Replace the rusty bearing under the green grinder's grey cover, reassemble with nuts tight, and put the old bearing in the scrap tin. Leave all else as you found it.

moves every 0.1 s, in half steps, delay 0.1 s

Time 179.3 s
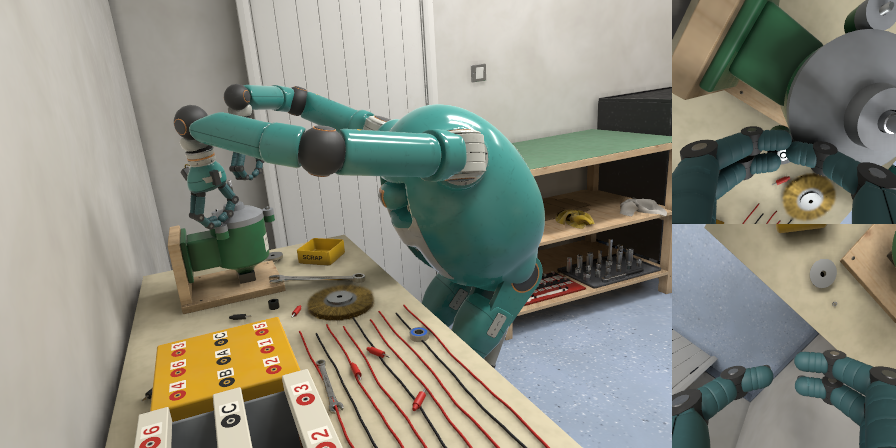C517 R431569603500600500450500413017t500482629i512517630m488516631e467521667 L425577515503599511550489586000t500510629i512498627m488490631e490537480

Re502496500 L497502493497384487500i500503499m500511495
L499502494497384487500
L499502494497386487500t500489493i500503499m500513494
L501502494497386487500
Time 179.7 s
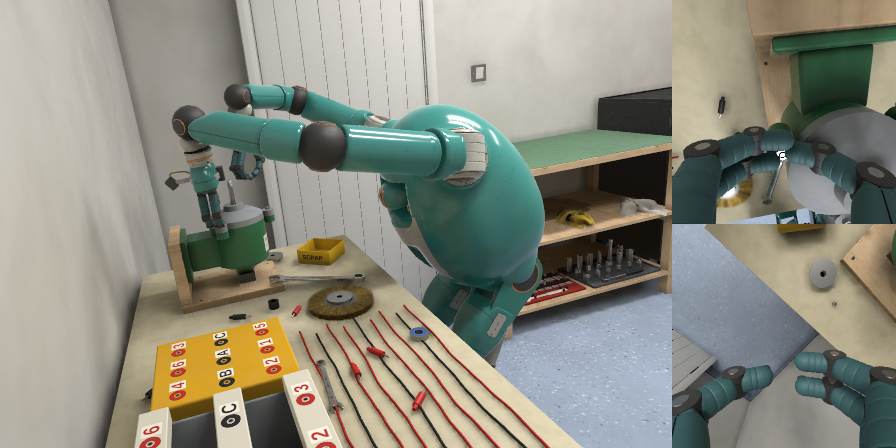C517 R431569603500600500450500413017t500482629i512517630m488516631e468521667 L425577514503599511466490594000t500509629i512499627m488490631e491534479

L503502495497384487500t500488492i500504498m500514493
L505502497497384485500
L505502497497384485500
L507502497497386485500
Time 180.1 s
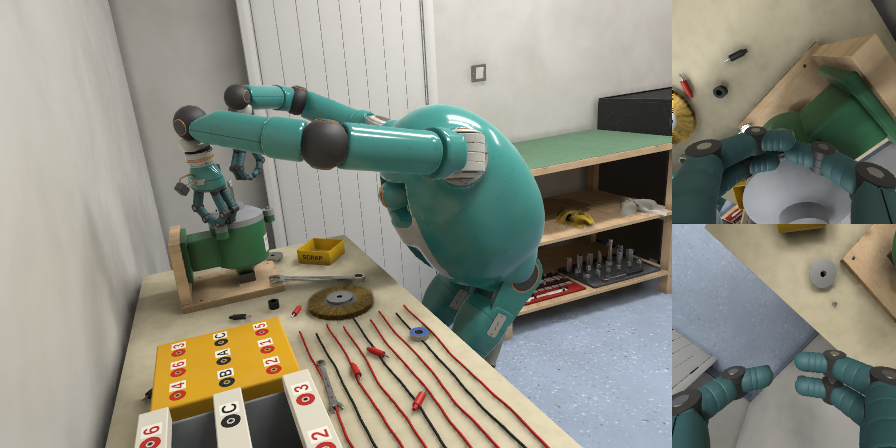C517 R431569603500600500450500413017t500482629i512517630m488516631e468521667 L425577513503599512406498535000t500509629i512500627m488489632e492533478

L506502499497386487500
L508502502495386487500
L507502504497386485500
L507502506497386485500
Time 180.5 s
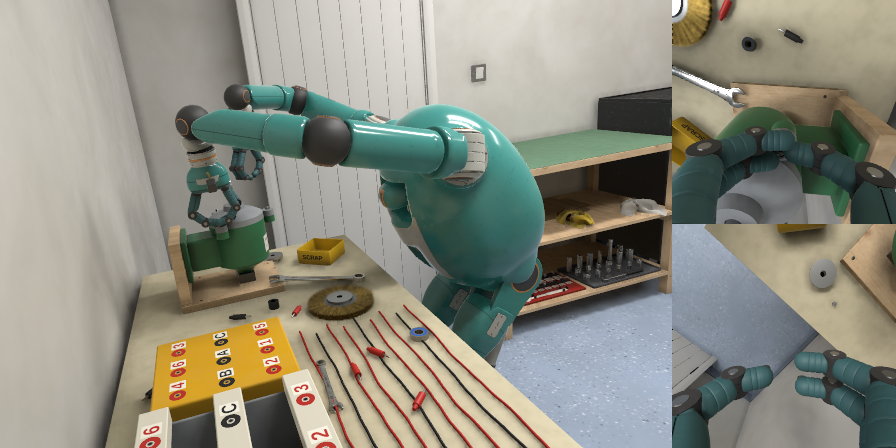C517 R431569603500600500450500413017t500482629i512517630m488516631e468521667 L426577513502599511408506462000t500509629i512500627m488489632e493532477

L507502506497384485500m500516491
L505502507497384487500
L504502509497386487500e505480503
L502502509497386487500e503480507
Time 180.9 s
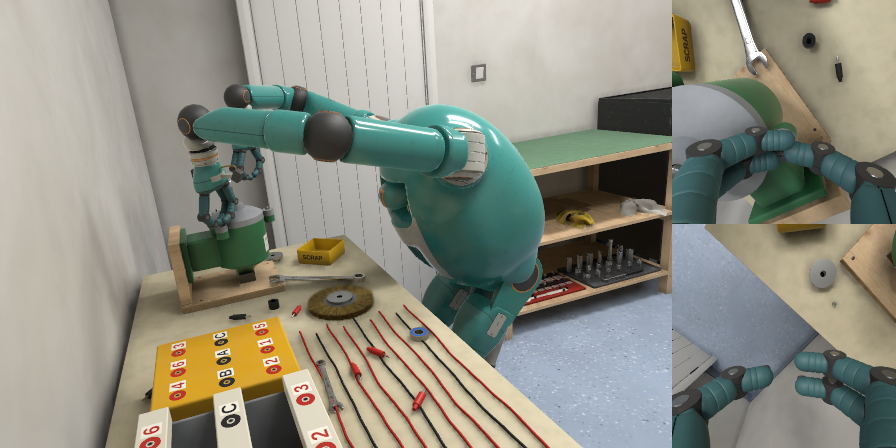C517 R431569603500600500450500413017t500482629i512517630m488516631e468521667 L428577513502599511470511405000t500509629i512500627m488489632e494530476

L500502510497386485500
L500502510499386485500
L498502510499392487500t500491494i500502498m500512493
L498502508497432493500t500497498i500501499m500504498
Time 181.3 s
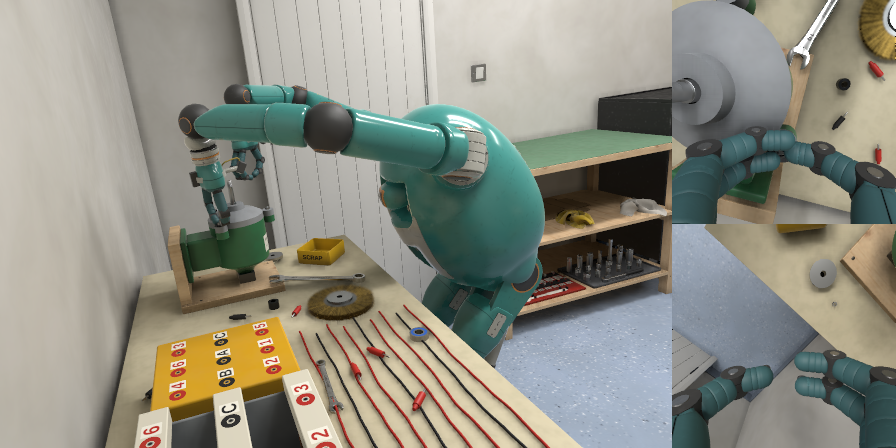C517 R431569603500600500450500413017t500482629i512517630m488516631e468521667 L428577514502599511562507422000t500509629i512500627m488490632e494526478

L499502506498476498500t500501500i500499500m500499500
Lt500502500i500498500m500497500
Lt500503500i500496500m500496500
Lt500504500i500495500m500495501
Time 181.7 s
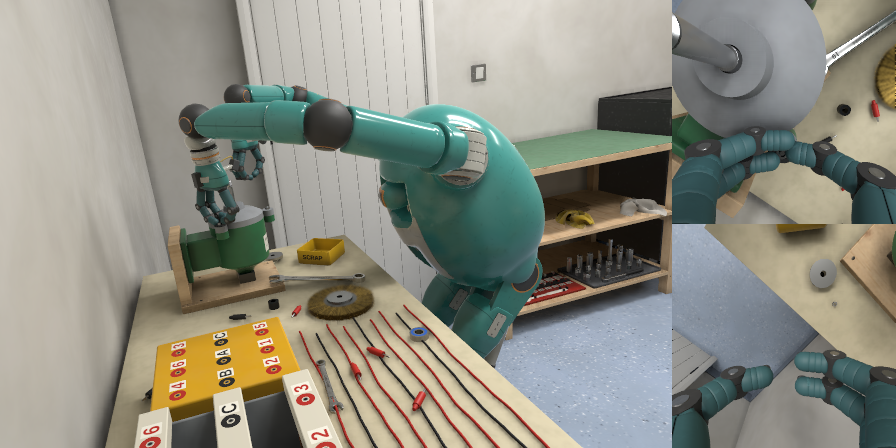C517 R431569603500600500450500413017t500482629i512517630m488516631e468521667 L427577515502599511577505436000t500510629i512499627m488489632e494525478

Lt500507500i500489502m500495500
Lt500505500i500490502m500496499
Lt500502500i500491503
Lm500501499
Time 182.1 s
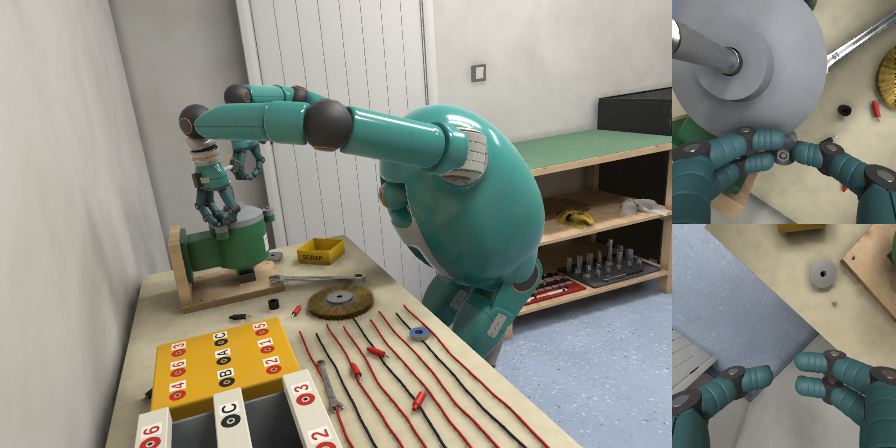C517 R431569603500600500450500413017t500482629i512517630m488516631e468521667 L427577515502599511576505435011t500516629i512491628m488484632e494525478

Lt500499500i500495502
Li500495503m500502500
Li500494503
Lm500501500
Li500494503
L500502502500508500500
L500502500501548504500i500494504
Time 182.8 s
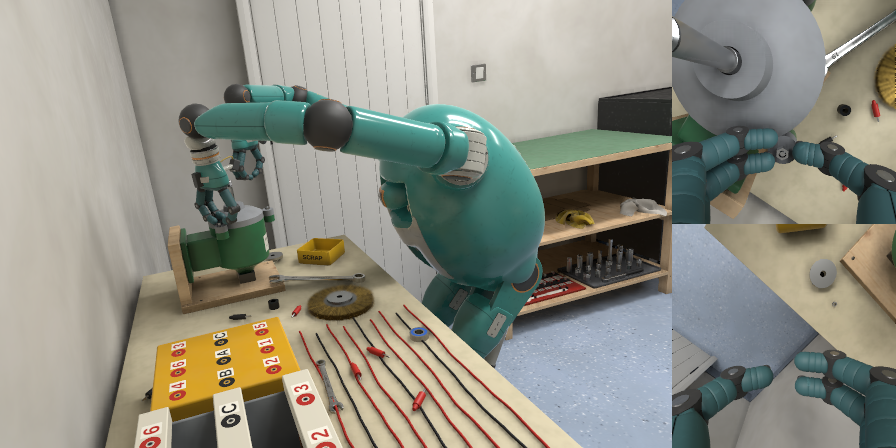C517 R431569603500600500450500413017t500482629i512517630m488516631e468521667 L427576515502599511576506435013t500516629i512486629m488485631e494525478

L502500498502592511500
L503500496501612513500
L503502495503618513500
L501504494503618513500i500498502
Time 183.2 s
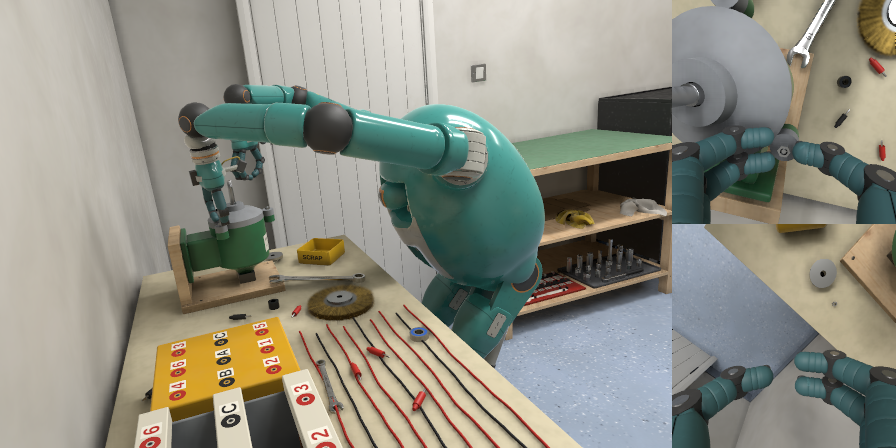C517 R431569603500600500450500413017t500482629i512517630m488516631e468521667 L428576514502599511519511402014t500516629i512483632m488485631e494528477

L497502493501618515500i500500501
L495502495501616515500i500503499
L496500497503616513500i500504498
L496500497503616513500i500503498
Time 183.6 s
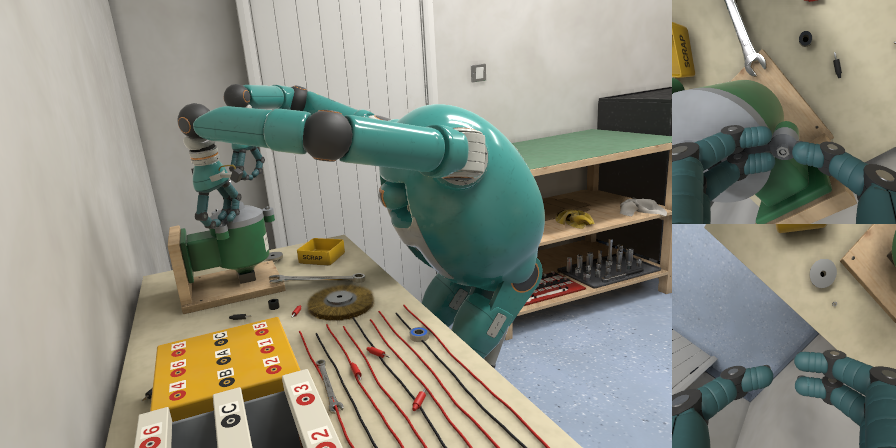C517 R431569603500600500450500413017t500482629i512517630m488516631e468521667 L427576513502599511445510417015t500516629i512482633m488485631e494530476

L495500497501616513500
L494500499501616513500i500501499
L494500501503616513500
L494500501503616513500
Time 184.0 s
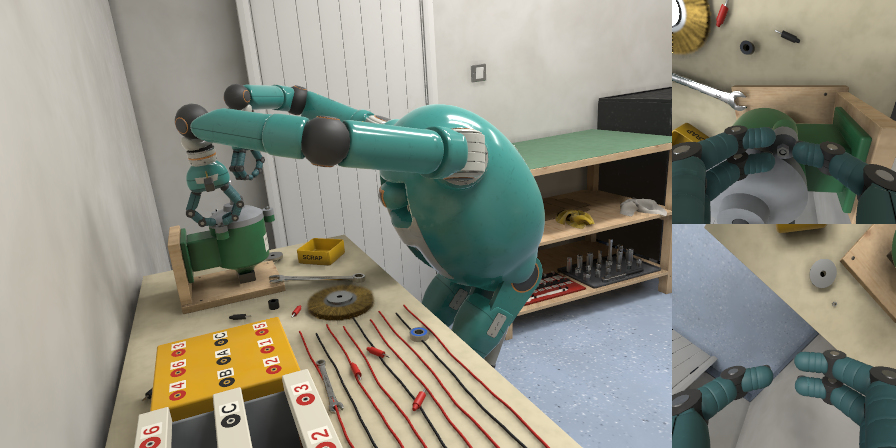C517 R431569603500600500450500413017t500482629i512517630m488516631e468521667 L426576513503599511400503499013t500516629i512485631m488485631e492533478

L493500503503616513500
L495500503503616513500
L497500505503616513500e494496507
L499500506501616513500
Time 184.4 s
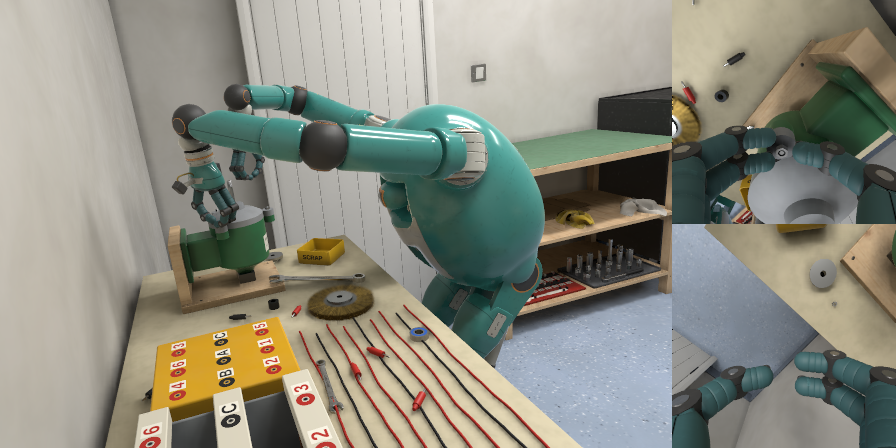C517 R431569603500600500450500413017t500482629i512517630m488516631e468521667 L425576513503599511435494576013t500516629i512485631m488485631e491534479

L499498506501616513500
L499500506503616513500
L501500504503616513500
L503502505503616513500
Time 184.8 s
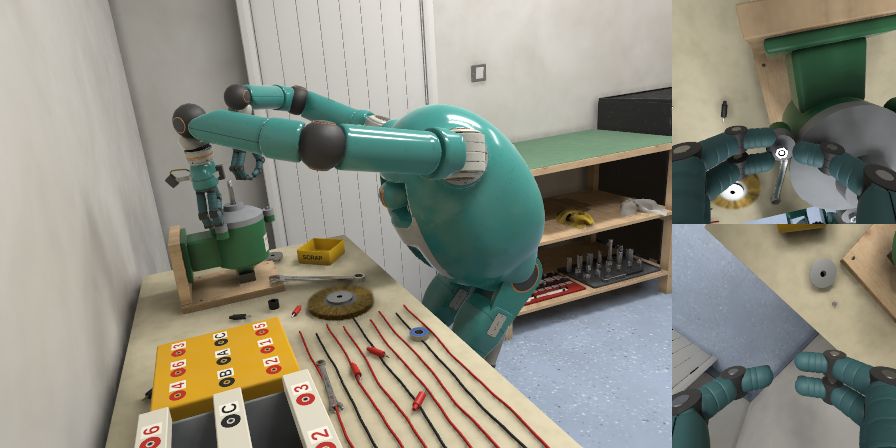C517 R431569603500600500450500413017t500482629i512517630m488516631e468521667 L425576515503599510506490599013t500516629i512485631m488485631e490535480

L503502505503616513500
L505502503501616513500
L506502501502608511500t500496500i500504500m500504500
L504502501503568507500t500495500i500505500m500505500
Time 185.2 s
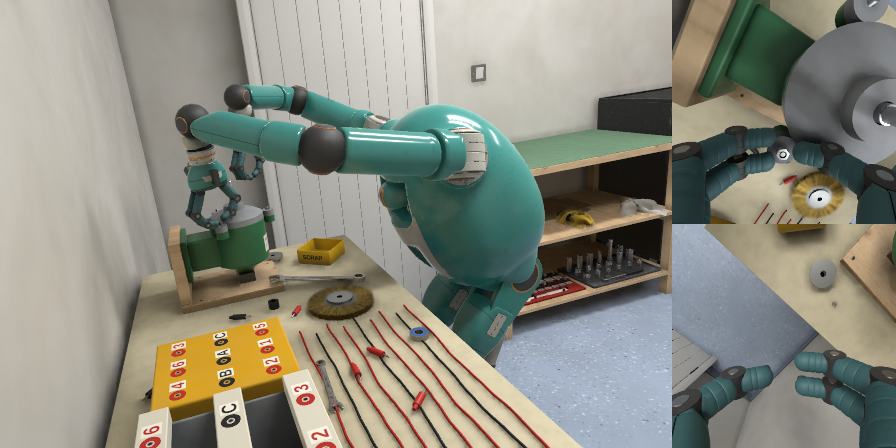C517 R431569603500600500450500413017t500482629i512517630m488516631e468521667 L426577516502600509586493551013t500516629i512485631m488485631e490537479

L500502500502526502500i500505500m500505500
L500500500t500496500i500505500m500505500
Lt500499500i500505500m500500499
Lt500502500i500505500
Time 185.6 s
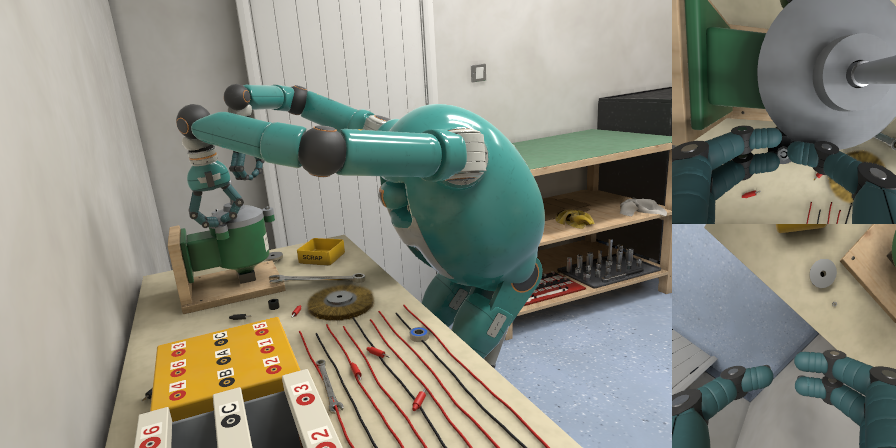C517 R431569603500600500450500413017t500482629i512517630m488516631e468521667 L426577516502599510595495532003t500511630i512491631m488490631e490537479

Lt500499498i500501498m500503498
Lt500494496i500504497m500508497
Lt500489493i500506495m500511495
Lt500490494
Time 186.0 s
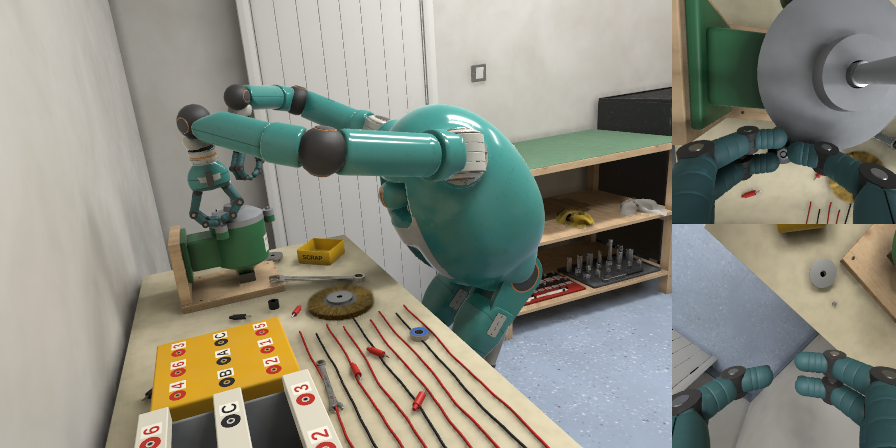C517 R431569603500600500450500413017t500482629i512517630m488516631e468521667 L426577516502599510595495532001t500511629i512495629m488489631e490537479

L500500500500492500500t500493496i500502499m500509496
L496502499499452496500t500495498i500498502m500508497
L494502499498408489500
L495502497497388487500t500495497i500499501
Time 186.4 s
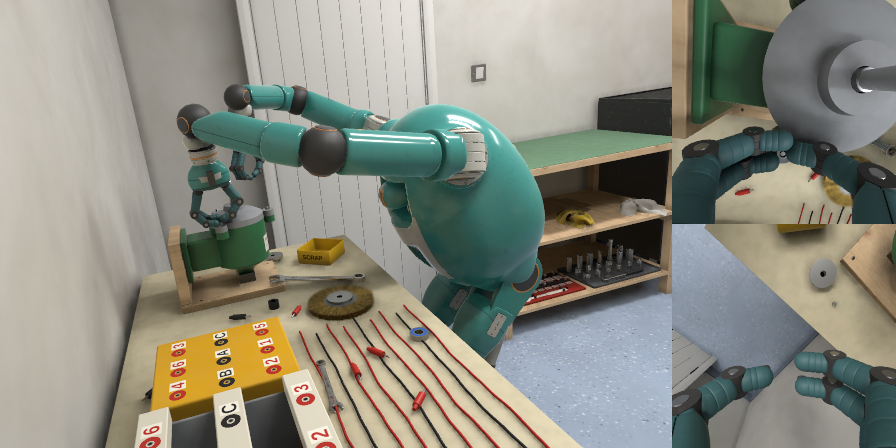C517 R431569603500600500450500413017t500482629i512517630m488516631e468521667 L426577516502599510589494545000t500510629i512498627m488489631e490537479

L495502497497384487500t500493495i500501499m500509495
L497502495497384487500t500492495m500510495
L497502495496384489500t500491494i500503498m500511494
L497502493496384489500t500490493i500503498m500512494
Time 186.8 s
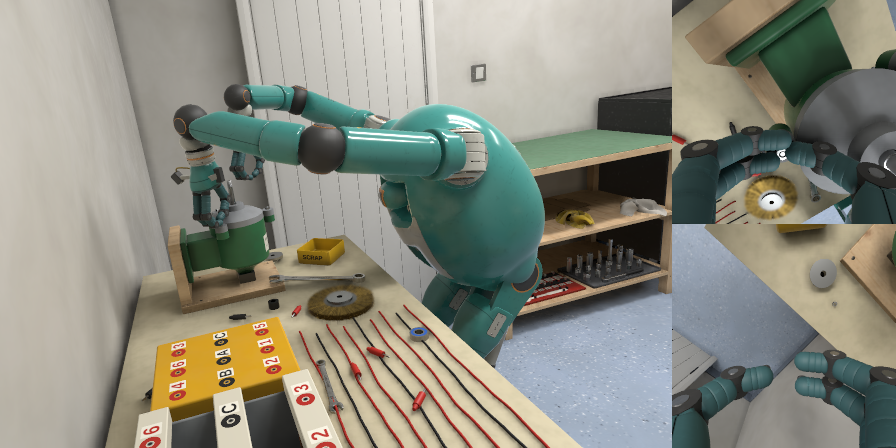C517 R431569603500600500450500413017t500482629i512517630m488516631e468521667 L425577515503599510524490597000t500510629i512498628m488490631e490536480

L499502494496382489500t500489493i500504498m500513493
L501502494497384487500
L503502495499384487500i500504498m500514492e506490491
L505502495499384487500t500489492
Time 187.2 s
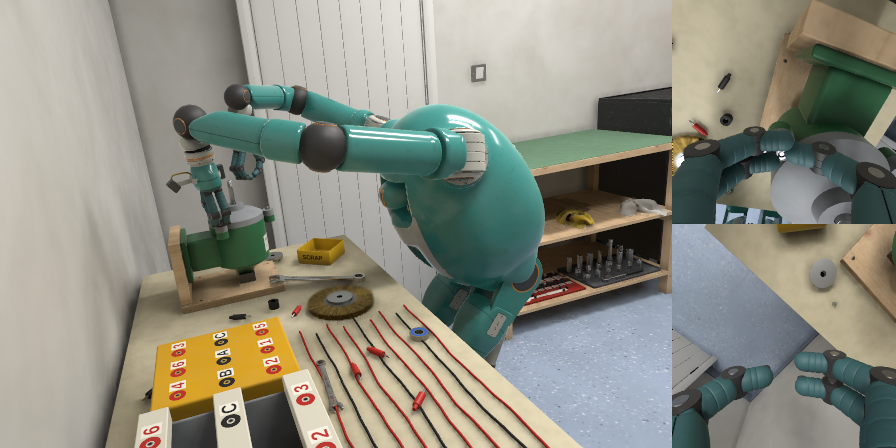C517 R431569603500600500450500413017t500482629i512517630m488516631e468521667 L425577513503599510432495573000t500509629i512500627m488489631e491534479

L505502495497384487500
L507502497497384487500
L506502499497384487500
L508502500497384487500
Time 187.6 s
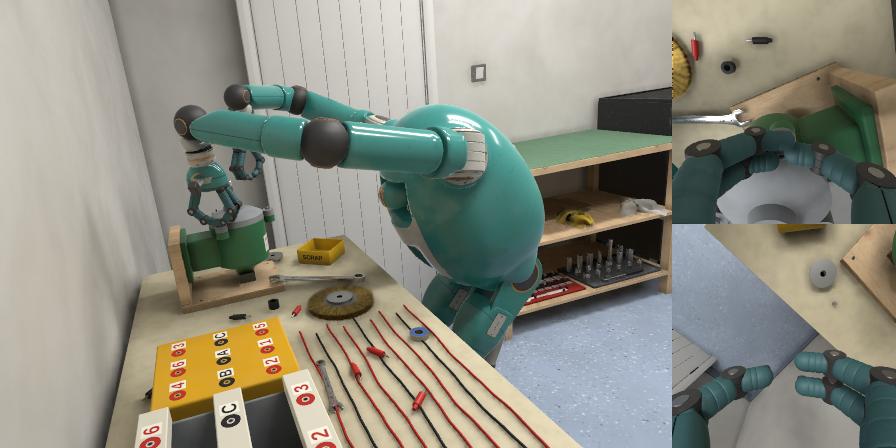C517 R431569603500600500450500413017t500482629i512517630m488516631e468521667 L426577513502599511400502506000t500509629i512500627m488489632e492533477

L508500502497384487500
L507500504497384487500
L507500506497384487500e506484499
L505500507499384487500t500489494m500515491e506480501
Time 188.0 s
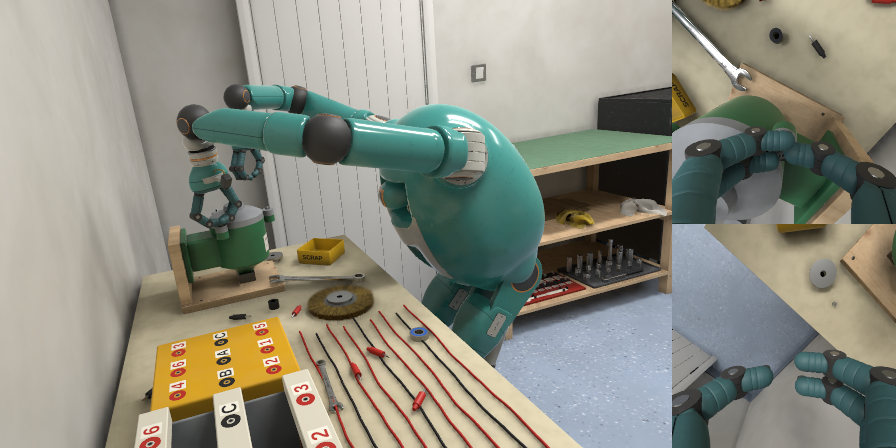C517 R431569603500600500450500413017t500482629i512517630m488516631e468520667 L427577513502599510440509421000t500509628i512500627m488489632e494530476

L504502509499386487500
L502502509497386487500
L502502511497384487500
L500502510497384487500
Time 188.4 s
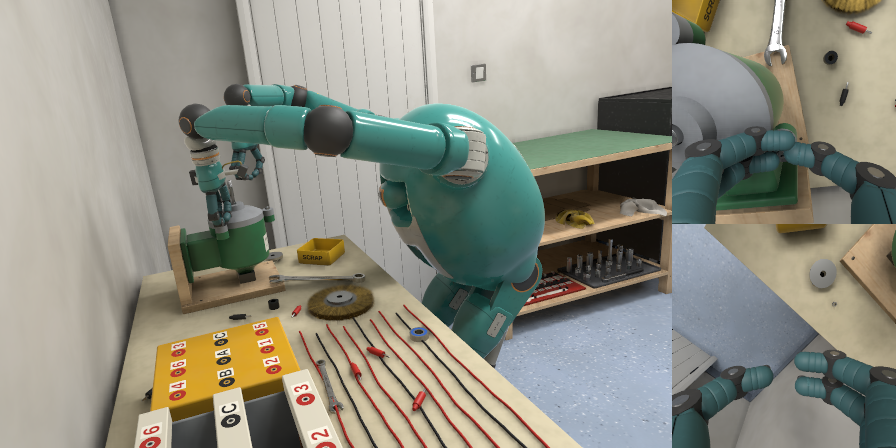C517 R431569603500600500450500413017t500482629i512517630m488516631e468520667 L428577514502600510522509403000t500509629i512500627m488489632e494527477

L498502510498392489500t500492496i500502499m500512494
L498502508499434494500t500497498i500501499m500504498
L499502506500476498500t500501500i500499500m500499500
Lt500502500i500498500m500497500
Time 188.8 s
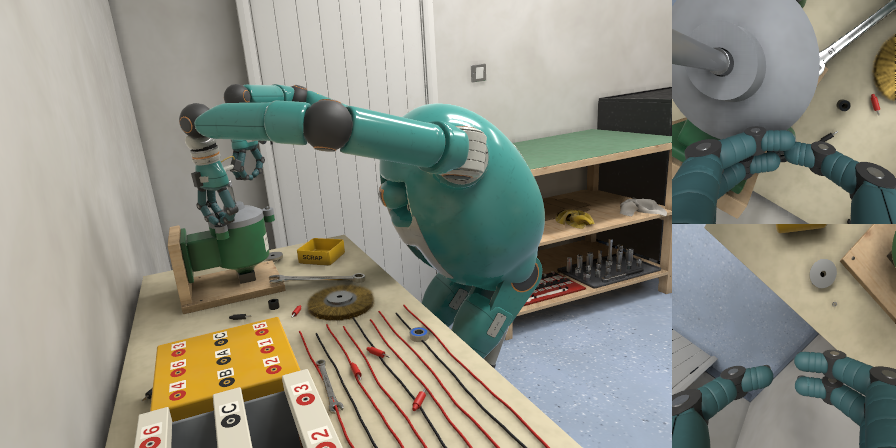C517 R431569603500600500450500413017t500482629i512517630m488516631e468520667 L428576515502600510574505433000t500509629i512500627m488490631e494525478

Lt500503500i500496500m500496500
Lt500504500i500495500m500495500
Lt500506500i500490502m500495500
Li500490503m500499500
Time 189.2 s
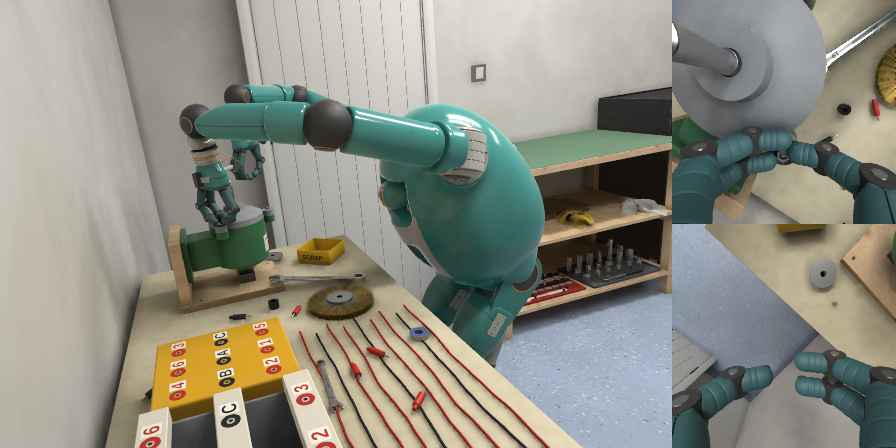C517 R431569603500600500450500413017t500482629i512517630m488516631e468520667 L427577515502599510576505435003t500512629i512497627m488486631e494525478

Lt500502501i500492503
Li500494502m500502499
Li500495502
Li500495503
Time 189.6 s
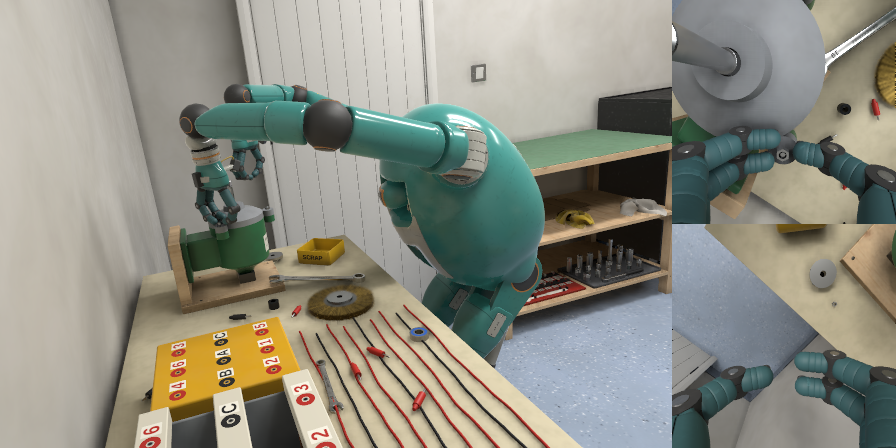C517 R431569603500600500450500413017t500482629i512517630m488516631e468520667 L427576515502599510575505435012t500516630i512488629m488485631e494525478

Li500495503
Li500495503
Li500494503
L500502502500508500500
L500500500501546504500i500494503
L502498498502588509500
L503498496502608511500i500496503
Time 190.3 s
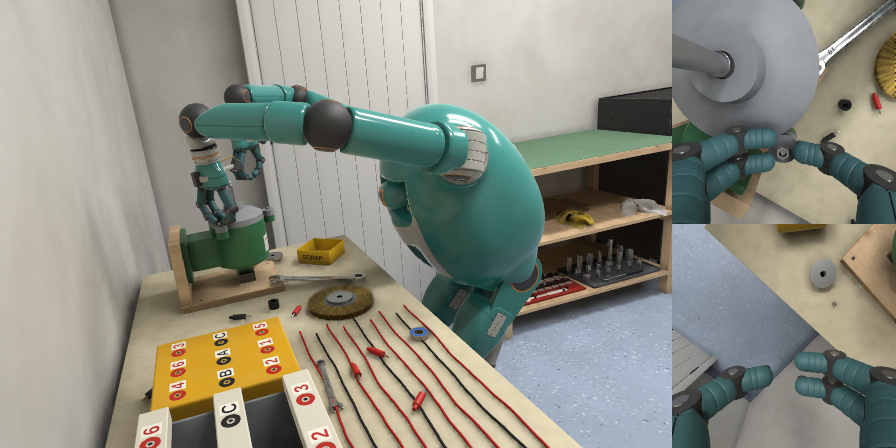C517 R431569603500600500450500413017t500482629i512517630m488516631e468520667 L427576515502599510558507419014t500516630i512484630m488485631e494526478

L501498494501612513500
L499500494503614513500
L497500493503612513500i500501500
L497502495504612511500i500503498
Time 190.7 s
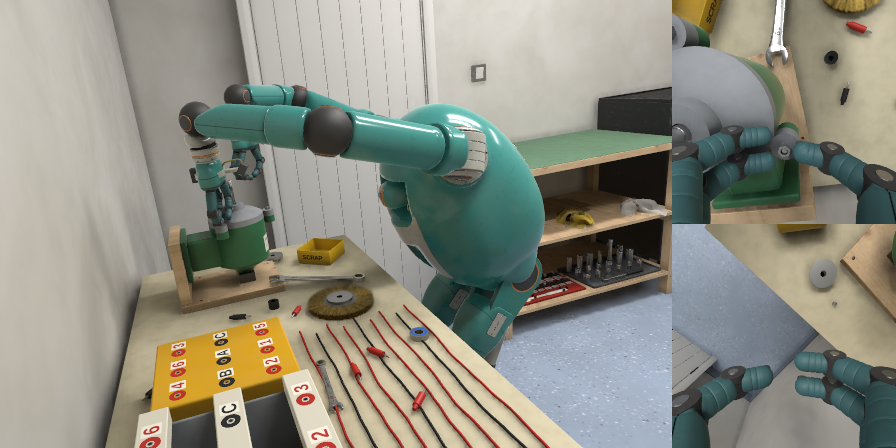C517 R431569603500600500450500413017t500482629i512517630m488516631e468520667 L428576514502599511478511403015t500516630i512482633m488485631e494529476

L497500495502612511500i500504498
L495500497501612513500
L495500497503610513500
L494502499504612511500
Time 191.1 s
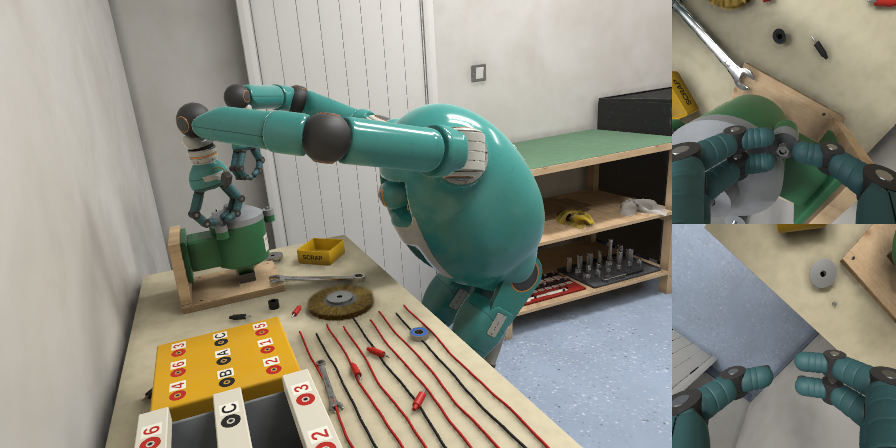C517 R431569603500600500450500413017t500482629i512517630m488516631e468520667 L427576513502599511413507452013t500516630i512485631m488485631e493532477

L494502501503612513500
L495500503503612513500
L496500501503612513500
L495500503503612513500
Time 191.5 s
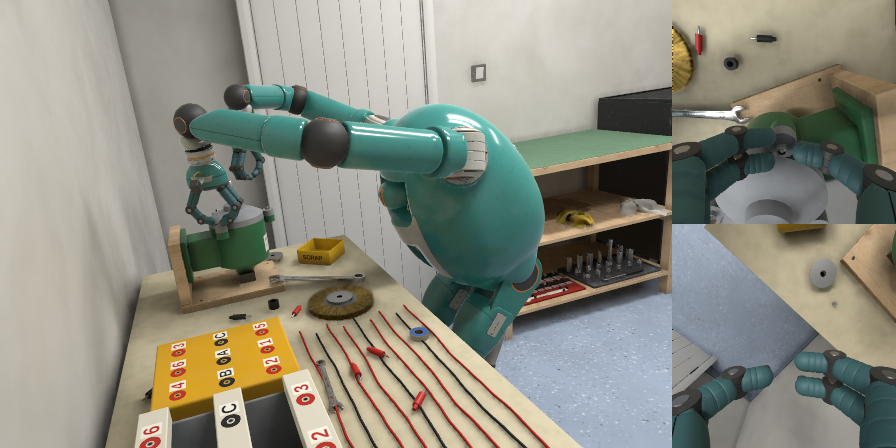C517 R431569603500600500450500413017t500482629i512517630m488516631e468520667 L426576513503599511403500522013t500516630i512485631m488485631e492533478

L495500505503612513500
L497500505501612513500
L499500504501612513500
L499502504503612513500
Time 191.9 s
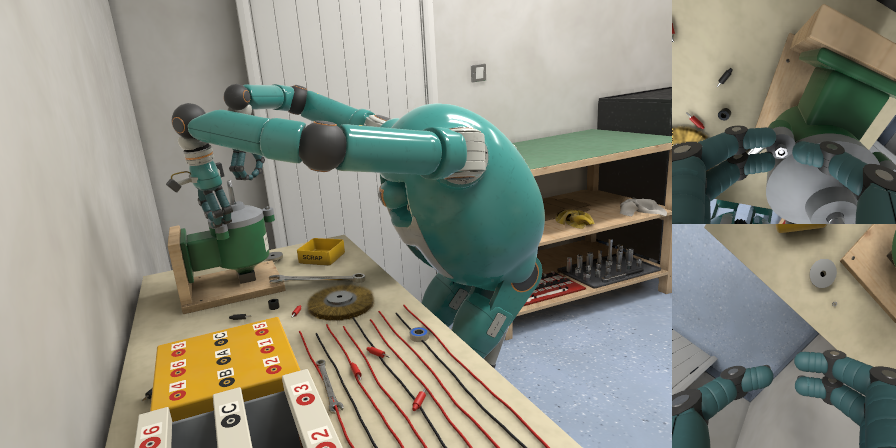C517 R431569603500600500450500413017t500482629i512517630m488516631e468520667 L425576514503599511452492587013t500516630i512485631m488485631e491535480

L499506506503612513500
L501506506503612513500
L503504505504604511500t500496500i500505500m500504500
L504504503503564507500t500496500m500505500
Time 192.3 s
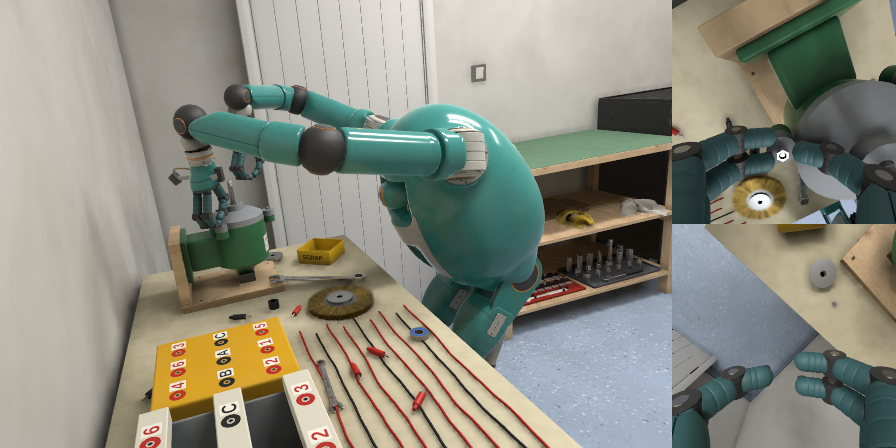C517 R431569603500600500450500413017t500482629i512517630m488516631e468520667 L425577515503599511533489594013t500515630i512485631m488485631e490536480

L502504502500524502500t500496500i500505500m500505500
Lt500496500i500506499m500505500
Li500506500m500499500
Lt500496500i500505500m500499500
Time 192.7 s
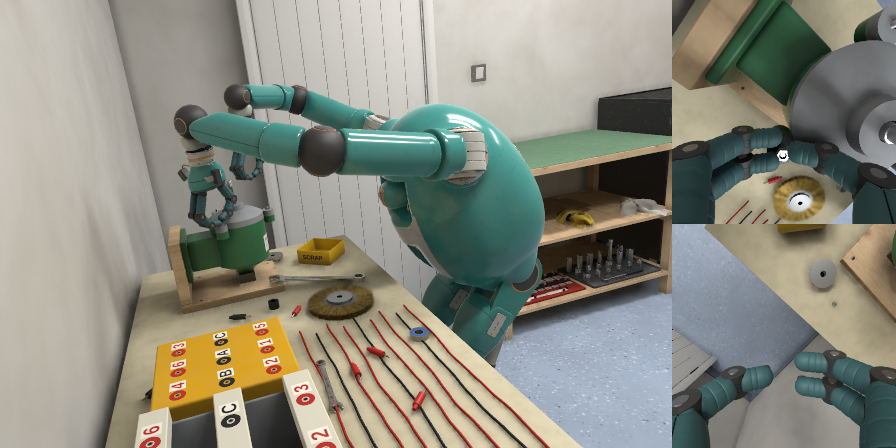C517 R431569603500600500450500413017t500482629i512517630m488516631e468520667 L425577515503599511559490580003t500511630i512492631m488490631e490537480

L500502500t500500499i500500499m500502499
Lt500499498i500500498m500505498
Lt500498497i500501498m500507497
Lm500505498
L500502500500492500500t500496498
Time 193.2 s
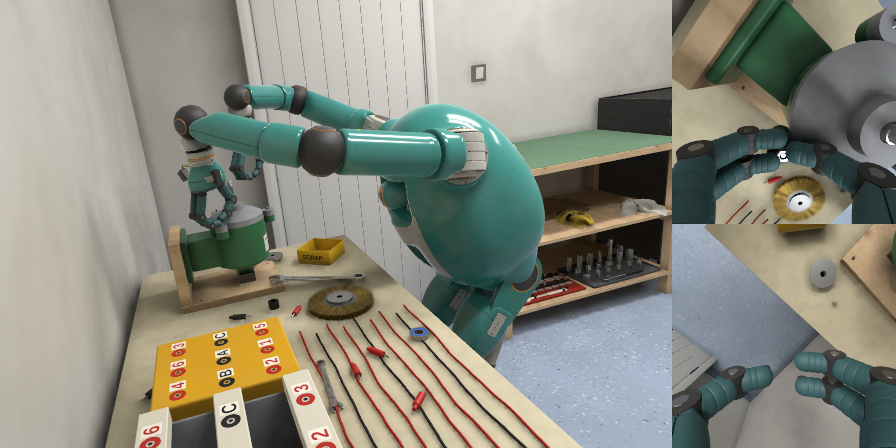C517 R431569603500600500450500413017t500482629i512517630m488516631e468520667 L425577515503599511559490580001t500510629i512494629m488490630e490537480

L498502498499454496500
L497502495498414489500m500505498e502490500
L497502495497394487500t500496498i500501500
L499500496497390487500i500502500
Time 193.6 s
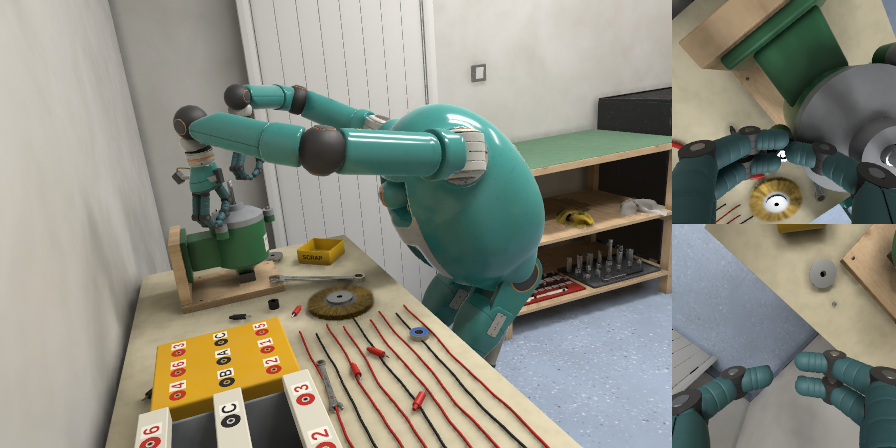C517 R431569603500600500450500413017t500482629i512517630m488516631e468521667 L425577515503599511520488597000t500509629i512496629m488490630e490536480

L499500494496390489500m500506498
L501502494496390489500
L501502494497390487500
L501502496497392487500
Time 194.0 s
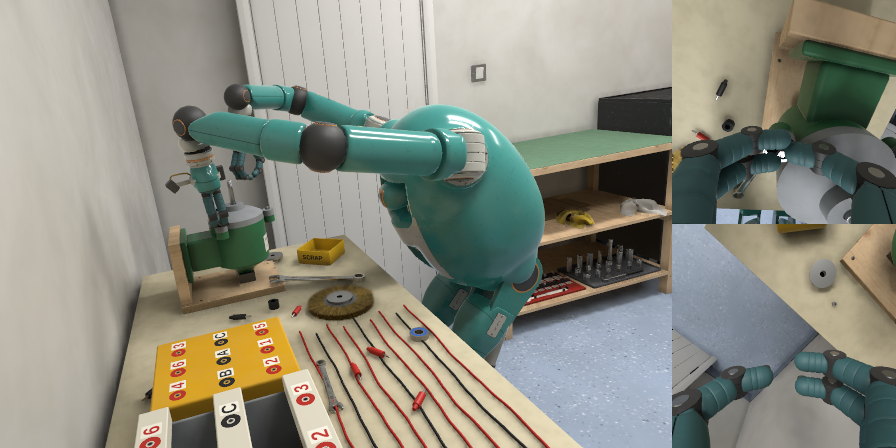C517 R431569603500600500450500413017t500482629i512517630m488516631e468521667 L425577513503599511442492581000t500509629i512497629m488490631e491535479

L503502496497392487500
L503500496497392487500
L505500497497390487500
L504502499497390487500
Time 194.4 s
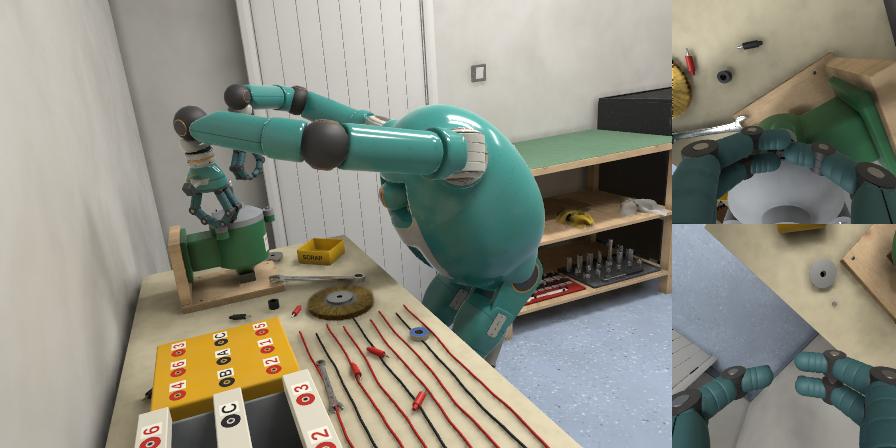C517 R431569603500600500450500413017t500482629i512517630m488516631e468521667 L426577513503599511403500523000t500509628i512497629m488490631e492534478

L504502501497390487500
L504502501497392487500
L504502501496392489500
L504502503496390489500e505486497
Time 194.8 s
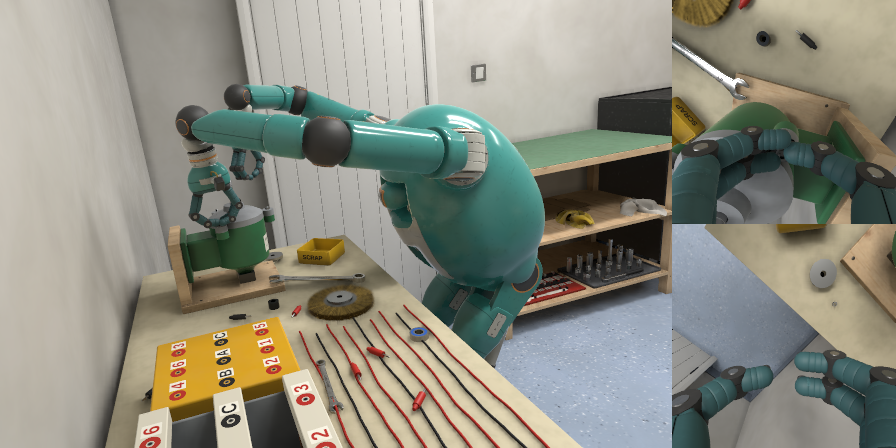C517 R431569603500600500450500413017t500482629i512517630m488516631e468521667 L427577513503599511423509437000t500509628i512497629m488490631e493532476

L502502502497390487500
L501502504499390487500
L499502504497390487500t500499499i500499500m500505497
L499502504497398487500t500499500m500504498
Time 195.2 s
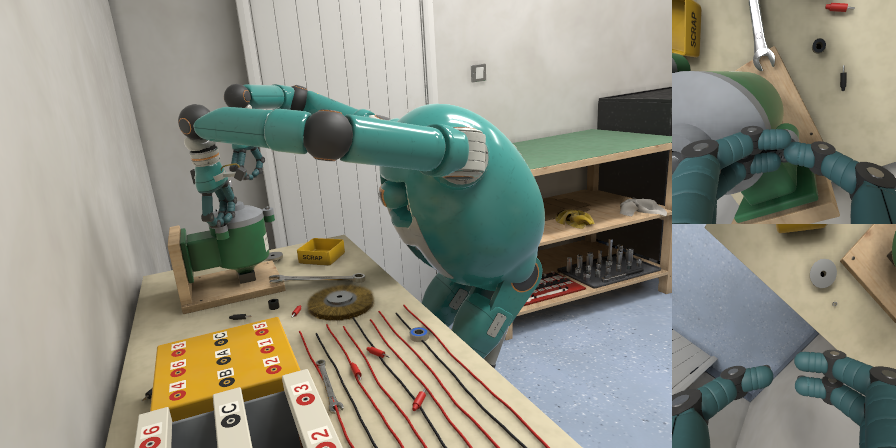C517 R431569603500600500450500413017t500482629i512517630m488516631e468520667 L428577514502599511484512402000t500509629i512497629m488490631e494529476

L500502502498436491500m500502499
Lt500501500m500499500
L498502500500496500500t500502500i500498500m500498500
Lt500504500i500497500m500497500
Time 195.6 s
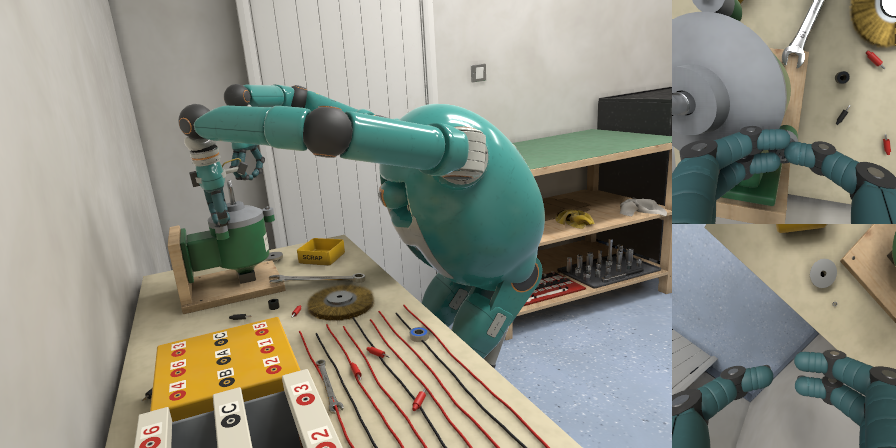C517 R431569603500600500450500413017t500482629i512517630m488516631e468520667 L428577514503599511533509406000t500509629i512496629m488489631e494528477

Lt500505500i500495500m500496500
L500502500t500507500i500488501m500494499
Lt500505501i500486502m500497500
Li500486503
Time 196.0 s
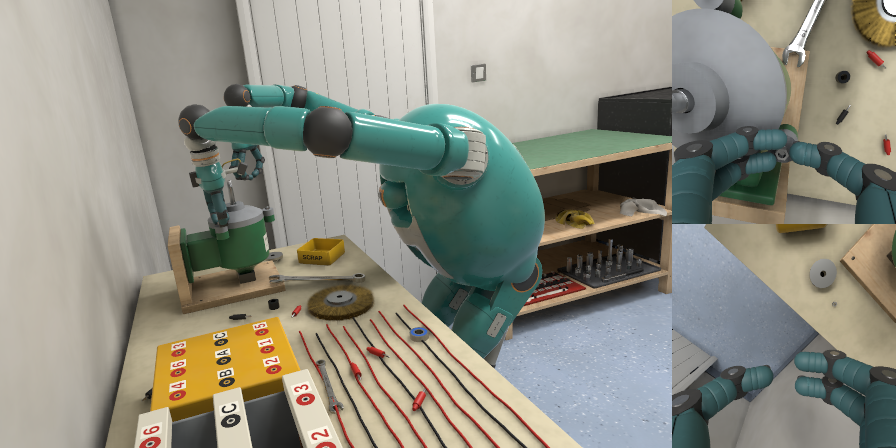C517 R431569603500600500450500413017t500482629i512517630m488516631e468520667 L428577514502599511533510406008t500514629i512493628m488485631e494528477

Li500489502
L500502500500508500500
L500502500499542504500i500493503
L500502500498580510500i500495503
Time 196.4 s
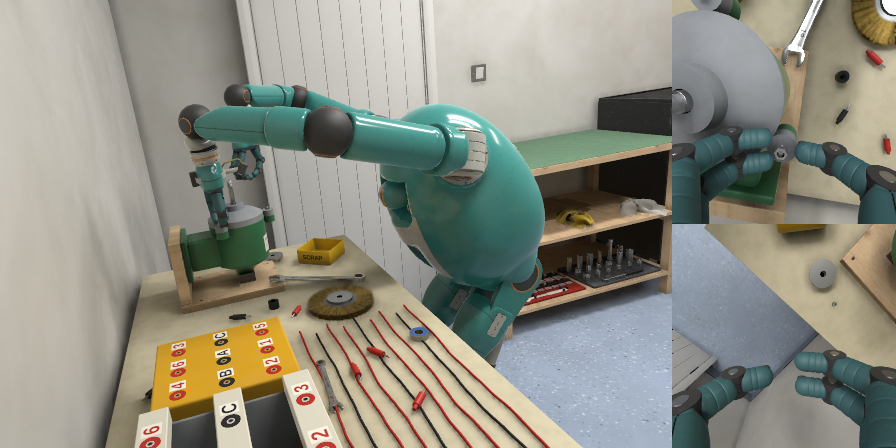C517 R431569603500600500450500413017t500482629i512517630m488516631e468520667 L428577514502599511528510404018t500518630i512481629m488484631e494529477

L500502498498598512500i500497503
L499502496496602509500i500498503
L497502495496602509500i500500502e497500505
L496502497496602509500i500504500
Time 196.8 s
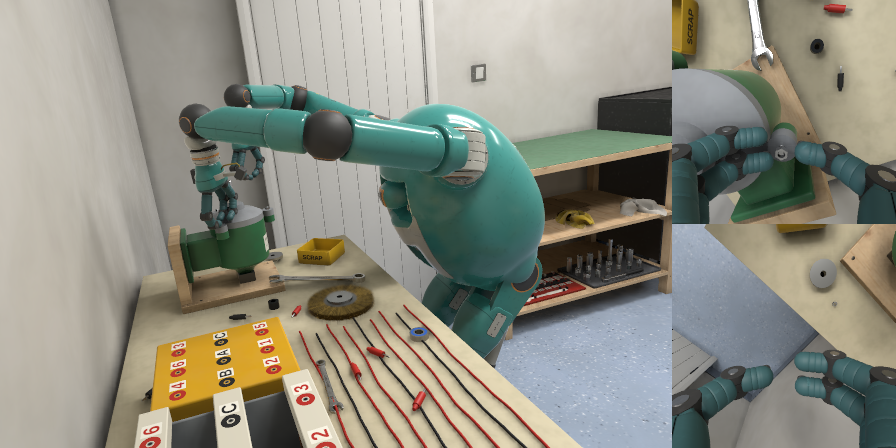C517 R431569603500600500450500413017t500482629i512517630m488516631e468520667 L427577513502600508466509406019t500518630i512478632m488484631e493530477

L498502502496600507500i500506499m500499500
L498502508497600505500i500505498
L498502510495602505500
L500502510495602505500
